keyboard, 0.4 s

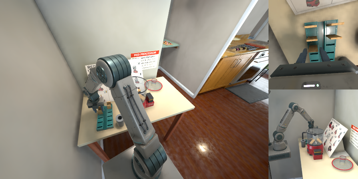R -285 607 435, -1 100 0, 98 0 22, 44. Base. Camera 684, 0 66 75, 100 0 0

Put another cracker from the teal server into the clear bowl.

> f1 x12
